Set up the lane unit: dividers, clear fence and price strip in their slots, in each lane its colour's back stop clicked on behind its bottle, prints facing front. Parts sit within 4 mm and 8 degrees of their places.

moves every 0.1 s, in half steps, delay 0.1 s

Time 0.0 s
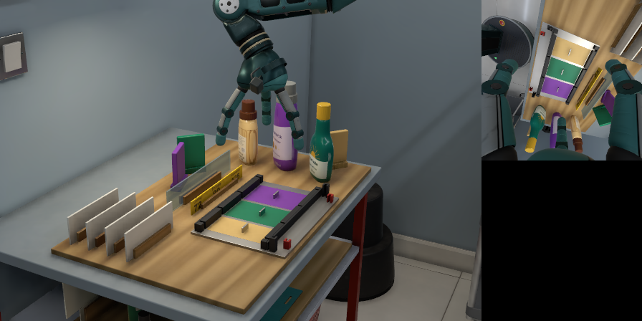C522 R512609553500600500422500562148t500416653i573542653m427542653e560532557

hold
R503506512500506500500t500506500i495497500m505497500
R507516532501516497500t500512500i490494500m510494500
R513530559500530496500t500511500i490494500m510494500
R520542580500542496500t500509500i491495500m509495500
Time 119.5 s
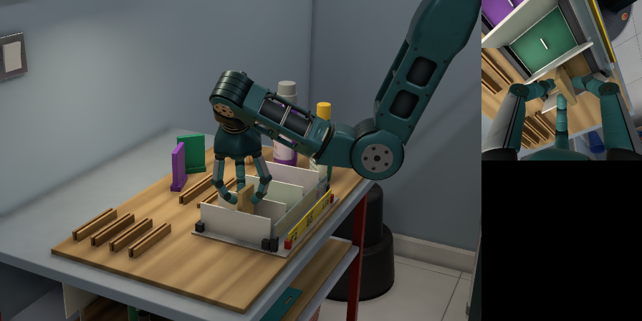C522 R502638547508600504500504400028t500480653i524514652m484509652e560604519

R495448507501498501500t500485500i507504500m486508500
R489450518501496501500
R471452540503494500500
R455458566506490500500
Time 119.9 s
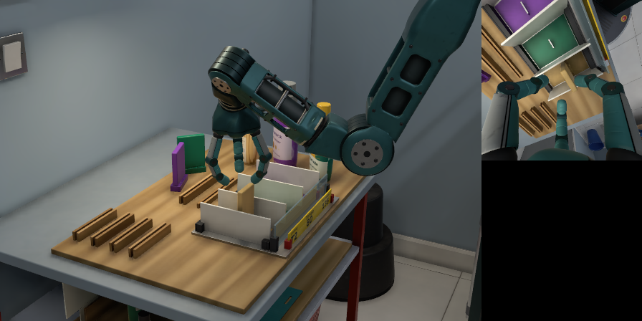C522 R500627550506600505502505400051t500466653i529517652m471517652e555602520

R442470585506486500500
R435478598504486499500
R432484603504484499500
R432488603504482502500
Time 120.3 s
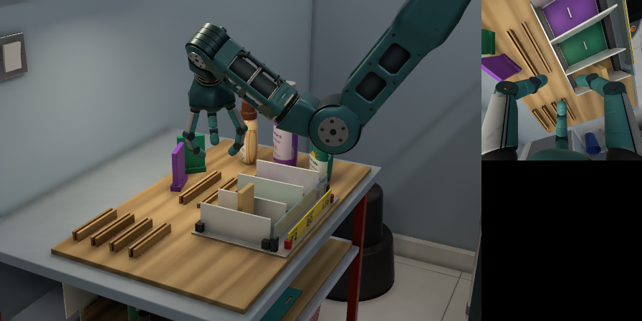C522 R487620569507599509512508401054t500464653i531518652m470518652e544595528

R435494600504482502500
R435498600504480502500
R439506594504480502500
R448516583504484504500
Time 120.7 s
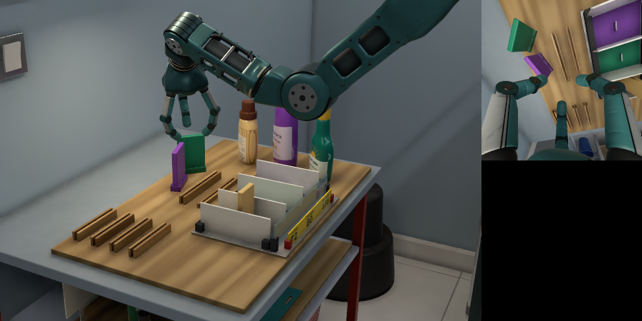C522 R473619592506599512527510404054t500464653i531518652m470518652e533584540

R460526560503488506500
R473534541501490504500
R485538519
R496534504
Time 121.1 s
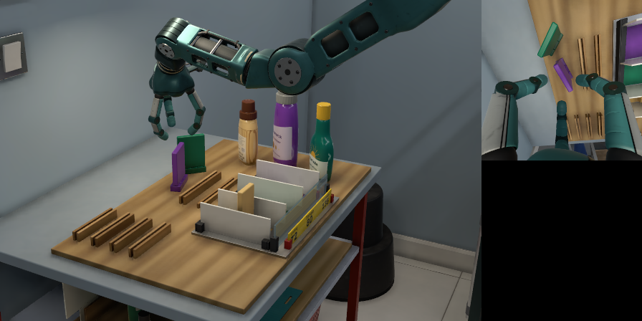C522 R465625604503599513535511407054t500464653i531518652m470518652e527575548

R500522497
hold
hold
hold
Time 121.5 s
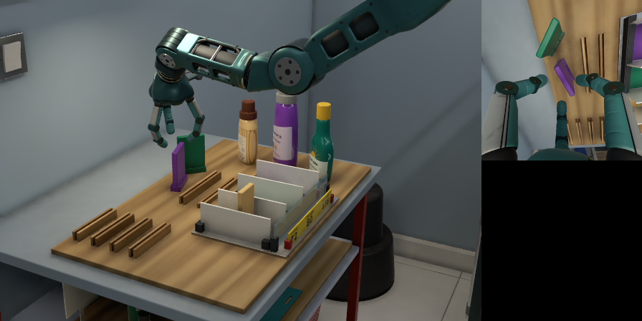C522 R465629604502599513535512407054t500464653i531518652m470518652e528575548

R500516500t500506500i496498500m504498500
R500532500
R500540500t500506500i496498500
R500540500t500506500i496498500m504498500
